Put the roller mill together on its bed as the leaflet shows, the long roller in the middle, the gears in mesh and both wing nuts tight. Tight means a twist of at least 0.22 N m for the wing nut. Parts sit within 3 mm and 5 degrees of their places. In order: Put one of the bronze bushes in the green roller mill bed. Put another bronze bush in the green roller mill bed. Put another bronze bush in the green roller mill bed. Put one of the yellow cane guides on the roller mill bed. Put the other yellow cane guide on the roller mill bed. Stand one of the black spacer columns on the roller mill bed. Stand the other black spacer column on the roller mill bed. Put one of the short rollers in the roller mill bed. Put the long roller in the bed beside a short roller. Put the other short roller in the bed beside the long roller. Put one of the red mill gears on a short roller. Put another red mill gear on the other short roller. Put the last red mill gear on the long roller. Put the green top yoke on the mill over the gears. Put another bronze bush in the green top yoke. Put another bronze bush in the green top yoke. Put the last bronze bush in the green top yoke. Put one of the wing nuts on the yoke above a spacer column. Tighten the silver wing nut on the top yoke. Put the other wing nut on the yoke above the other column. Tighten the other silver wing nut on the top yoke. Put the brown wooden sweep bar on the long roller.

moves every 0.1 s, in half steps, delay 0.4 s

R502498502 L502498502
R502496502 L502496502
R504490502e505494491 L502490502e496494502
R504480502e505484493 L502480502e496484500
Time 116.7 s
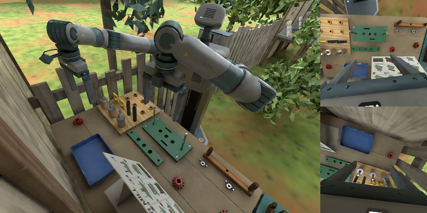C541 R419609380500600500421500561128e435569459 L506596349500600500580500439128e583565346

R504468502e505472493 L504468502e496472500
R502458502e505462493 L504458502e496464500
R502450502e505454491 L504450502e496456502
R502440502e507448489 L502442500e494448503
R504438502e507446489 L502438500e494446503
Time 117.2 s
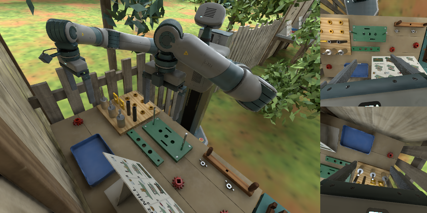C541 R419607380500600500420500561128e436567459 L506594349500600500580500439128e583563346

R504440502e507446491 L502440502e494448503
R502446502e505450491 L502446502e494452501
R502446502e505450491 L502446502e494450501
R502444502e505450491 L502446502e496450502
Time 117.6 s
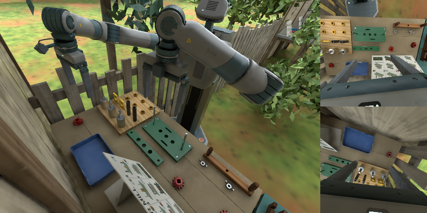C541 R419597380500600500420500561128e436556459 L506584349500600500580500440128e583553346

R504444500e507450491 L502444502e496450502
R504448502e505452491 L504448502e496452502
R504452502e505454491 L504452502e496454500
R502450502e505452493 L502450502e496454502
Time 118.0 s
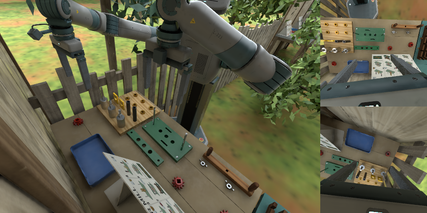C541 R419587380500600500420500561128e436547459 L506574349500600500580500439128e582543346

R502450502e505452491 L502450502e494454501
R502446502e507452491 L502448502e494454501
R504448502e505454491 L502450502e496454502
R504448502e505452491 L502448502e496452502
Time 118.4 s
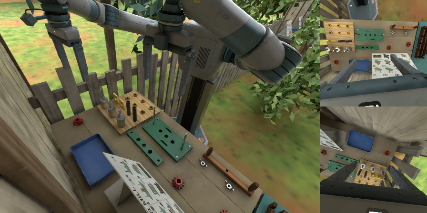C541 R419578380500600500421500561128e436538459 L506565349500600500580500439128e582534346

R504450502e505454491 L502450500e496454500
R502450502e505452491 L504450502e496454500
R502446502e505450491 L504446502e496452502
R502446502e505450491 L504446502e496450502
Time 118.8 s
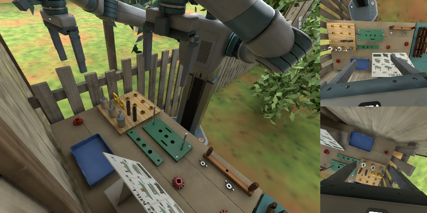C541 R419569380500600500420500561128e436528459 L506556349500600500580500439128e582525346

R504446502e505450491 L502446502e494450501
R504446502e505450491 L502446502e494450501
R504446502e505448491 L502446502e494450501
R504444502e507448491 L502444502e494448501
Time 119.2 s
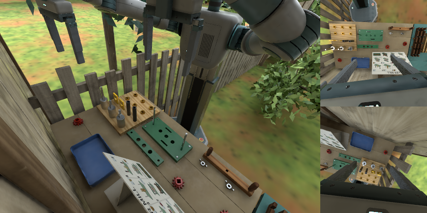C541 R419560380500600500421500561128e436519459 L506547349500600500580500439128e582515346

R504446502e507450491 L504446502e496450502
R504450502e505454491 L504450502e496454502
R502460502e503460492 L504460502e496462498
R502472502e503470492 L502472500e496472498
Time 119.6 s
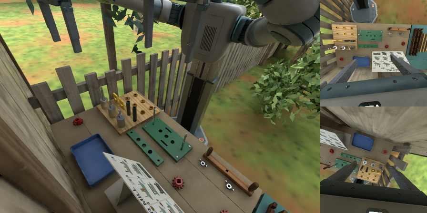C541 R419551380500600500421500561128e436512459 L506539349500600500580500439128e582508346

R502484502 L502484500
hold
hold
B500501499
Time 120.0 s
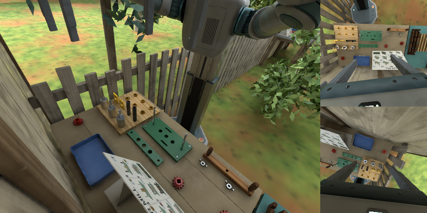C541 R419543380500600500421500561128e436503459 L506530349500600500580500439128e583499346

B503508495
B509520486
B516534477
B520544470
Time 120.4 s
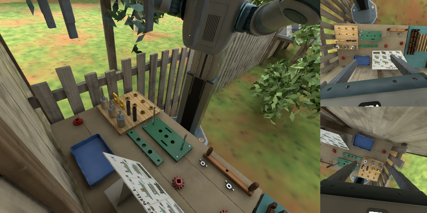C541 R419541380500600500421500561128e435501459 L506528349500600500580500439128e583497346

B523550466
B524550466
B522546469
B517537474
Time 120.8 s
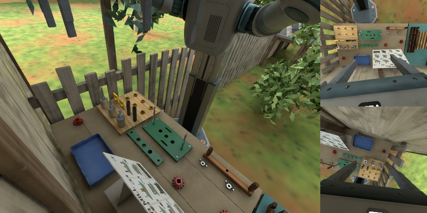C541 R418541379501600500424501565128e441501455 L503528345500600499576499435128e580498333

B511525482
B505511491
hold
hold
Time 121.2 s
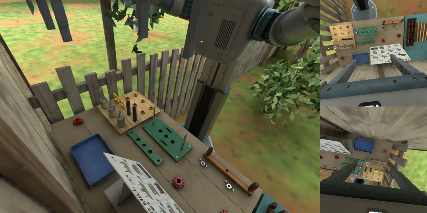C541 R419541372500600501430500572128e447501450 L501529329500600501570500428128e575497314

hold
hold
hold
hold
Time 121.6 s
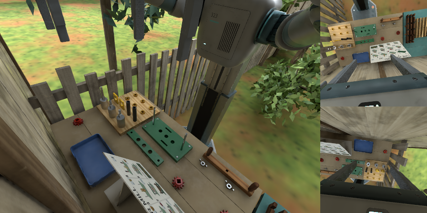C541 R418541374500600500432500574128e448501450 L499528329500600500568500427128e574497312

hold
hold
hold
hold
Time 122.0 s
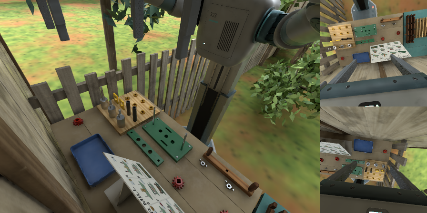C541 R418541373500600500432500573128e448501449 L499528328500600500568500427128e574497312

hold
R519518512500510500460e492502517 L521514496500510500460e517502490
R537538527500520500460e482500548 L539530495500520500460e541502477
R557562545500530500460e471508575 L561546491500532500460e571496466
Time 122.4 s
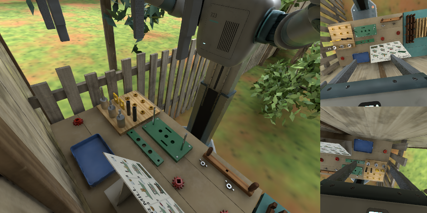C541 R418541374500600500432500574128e448501449 L499528329500600500568500427128e574497312

R572574555500538500467e468522581 L576556491500540500481e589486466
R577584560498542500500e470536579 L584564488500546500500e597488465
R579588560498544498500 L584566486502546500500e591508466
R578590558498544498500 L583568484502546500500e581532465
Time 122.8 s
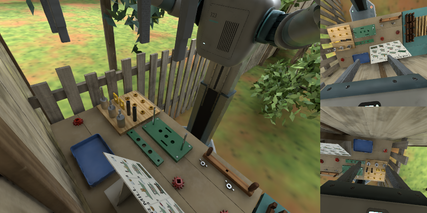C541 R422546376500600500438500578088e445501457 L502532327500600500562500422085e581497308

R578592558500544496500 L581568483502546500500
R578590558500544498500 L580568485500546500500
R579590560500544498500 L582568488500546498500
R579588562500544498500 L584566488500546498500
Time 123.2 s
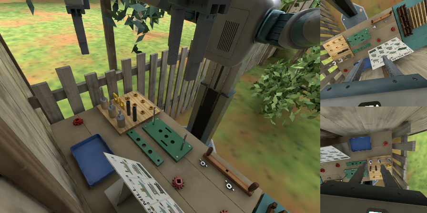C541 R435561386499600500460500592055e440507472 L517543325500600499538500407070e598497302

R579590562500544498500 L584566488500546498500
R577590560500544498500e494554534 L582566486500546500500
R578590558500544498500e494558532 L580566485500546500500e580544491
R577590560500544498500e497554526 L582568486502546500500
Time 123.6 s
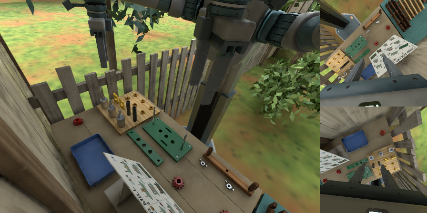C541 R447575395499600500483500599055e438513480 L529555322500600500513500401070e609504297

R577588560500544498500 L582566488500546498500
R577590562500544498500 L582568488500546498500
R576588559500544498500 L580566487500546500500
R576588559498544500500 L582566488500546500500e589534511
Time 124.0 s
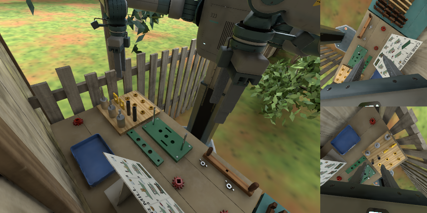C541 R463594407499600500514500599055e437524488 L546569319499600500480500402070e628515294

R576588559500544500500 L582566488500546500500e585526516
R576590557500544500500 L580566487500544500500e584532518
R572594557500542498500e504552500 L576566487500542500500e578538521
R563594548498540500500e513582508 L557558491500532500500
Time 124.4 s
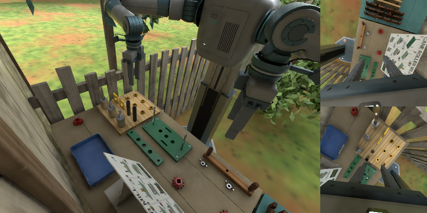C541 R476611417500600500541500591055e437534492 L560581316500600500453500412070e645523295

R554596541500534500500 L535548494500520500500
R540602533500524500500 L516530500
R525602523
R514600516
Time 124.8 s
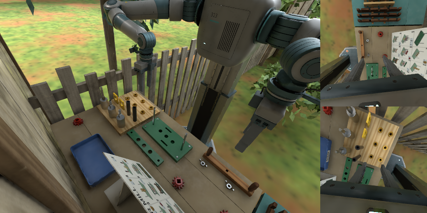C541 R488625426500600500562500579055e438542492 L573592314500600500432500426070e657527298

R509596509e516550504
R503580504
R502562502
R500536502
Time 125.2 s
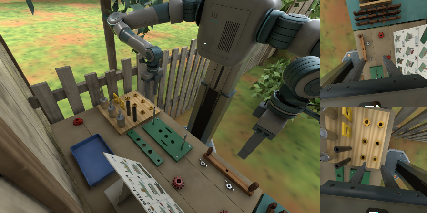C541 R496646432500600501574500567055e442561494 L577599313500600500426500433070e662530300

hold
hold
hold
hold
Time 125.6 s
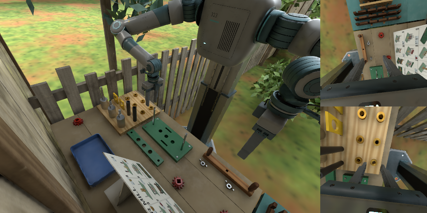C541 R497660433500600501574500567055e444568494 L577599313500600500426500432070e662530300

hold
hold
R502498502 L502496504
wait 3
R502518504
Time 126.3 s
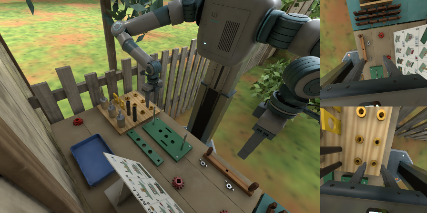C541 R497661433499600500574500567055e444568494 L577599313500600500426500432070e662530300

R502534504
R502542504
R502534502
R502520502
hold
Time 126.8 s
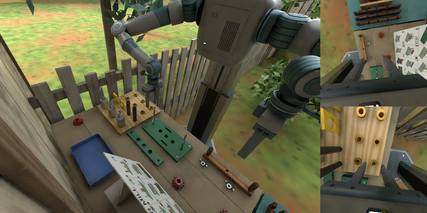C541 R497663433500600500574500567055e445569494 L578599313500600500426500432070e662530300

hold
R500498502500500500460
R500498502500500500460
R500498500500500500460
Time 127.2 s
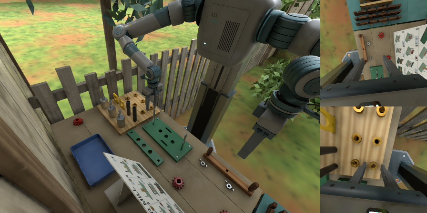C541 R497669433500600500574500567055e446572494 L577599313500600500426500432070e662530300

R502498502500500500490
R502494502500500500490
R502474502498500500490
R504452497
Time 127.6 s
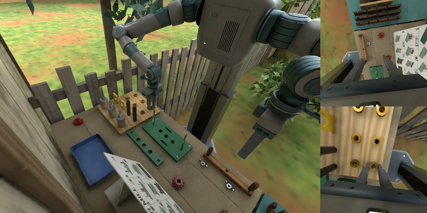C541 R497669433500600500574500567030e446572494 L578599313500600500426500432070e662530300

R527448473e493486457
R553460446
R572476420
R579488409
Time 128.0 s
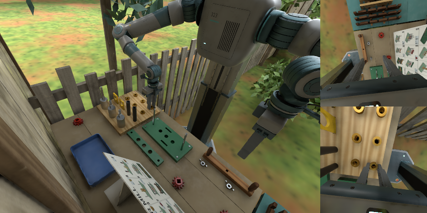C541 R497665433500600500574501567030e445570495 L577599313500600500426500432070e662530300

R578494405
R576494404e541526374
R570494402
R565494397
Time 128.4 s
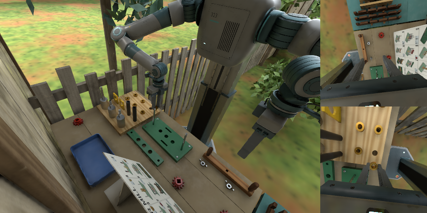C541 R508660421500600500574500567030e448574477 L577599313500600500426500432070e662530300

R555494392
R546494389 L500498504
R534494385
R526494384
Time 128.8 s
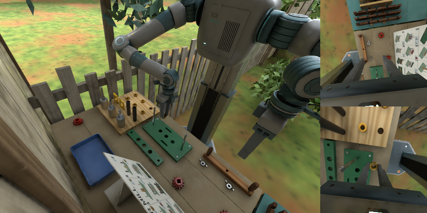C541 R521659402500600500574500567030e456578454 L578599313500600500426500432070e662530300

R521498390
R518504401
R512516435
R506526468
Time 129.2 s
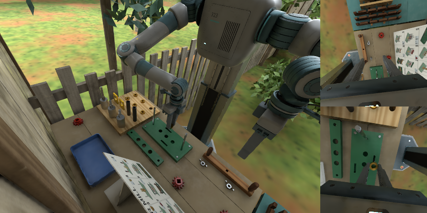C541 R527659384500600501574500567030e463579441 L578599313500600500426500432070e662530300

R501522494
hold
hold
hold
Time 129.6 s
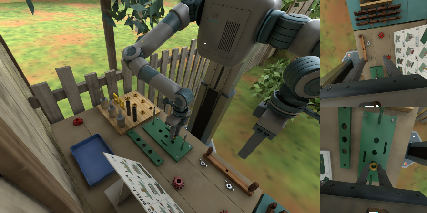C541 R530661367500600501574500567030e472579427 L578599313500600500426500432070e661530300

hold
R502500502
R502504502
R502508504
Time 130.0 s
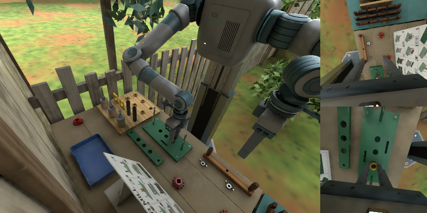C541 R530663367500600500574500567030e473580428 L577599313500600500426500432070e661530300

R502510504
R502510502
R500512502
R500512502
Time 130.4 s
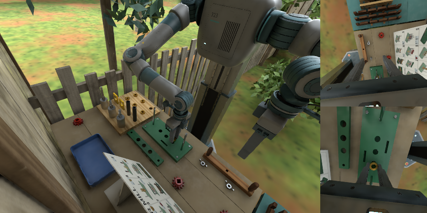C541 R530664367500600500574500567030e473580428 L578599313500600500426500432070e662530300

R500512502
R500510502
R500510502
R502510502
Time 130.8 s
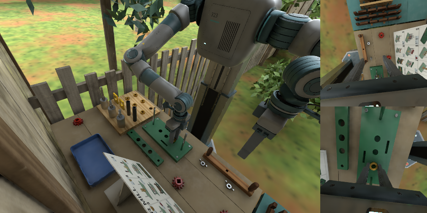C541 R530666367500600500574500567030e474581428 L578599313500600500426500432070e661530300

R502510502
hold
hold
R502500502500500498515
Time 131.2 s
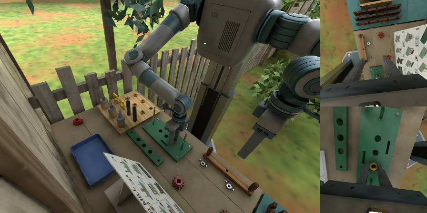C541 R530668367500600500574500567030e474582428 L578599313500600500426500432070e661530300

hold
hold
hold
R498496504500500500510
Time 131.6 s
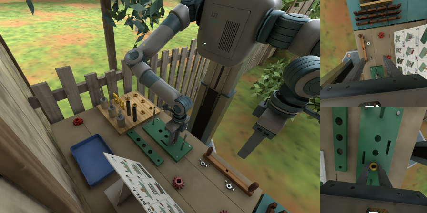C541 R530669367500600500574500567030e475583428 L578599313500600500426500432070e661530300

R497478510
R494456519
R483456554
R471470589
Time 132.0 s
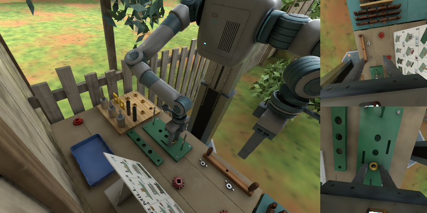C541 R531669367500600500574499567055e475583429 L578599313500600500426500432070e662530300

R462486616500500500500
R457490624e437490591
R457492626e438486595
R453490623
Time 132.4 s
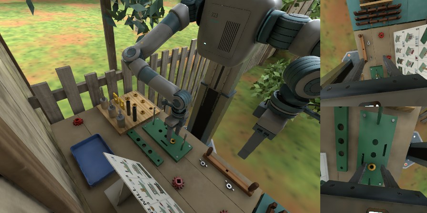C541 R529663373500600500574500567055e471581431 L578599313500600501426500432070e661530300

R449490621
R444490618
R440492616
R434492615
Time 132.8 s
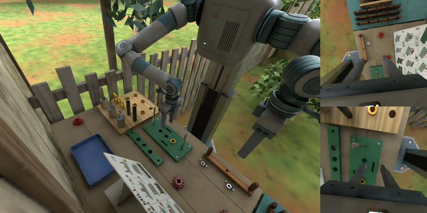C541 R521662394500600499574500567055e459579447 L577599313500600500426500432070e662530300

R428492610e463456626
R423490606e468448629
R418490599e474442630
R414490596e484440633
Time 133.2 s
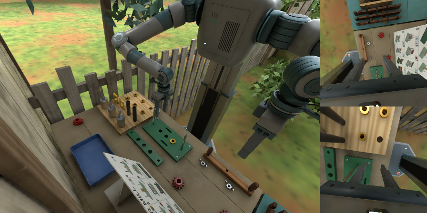C541 R509660418500600500574500567055e448574475 L578599313500600501426500432070e662530300

R412492594e493438630
R417494591
R437508569
R461522542
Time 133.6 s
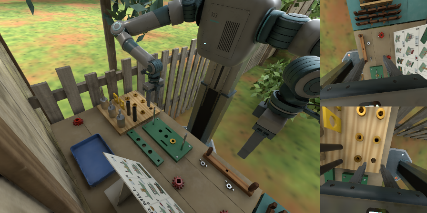C541 R495658436500600500574500567055e443565499 L578599313500600501426500432070e662530300

R484522518
R493512507
R500502502
hold
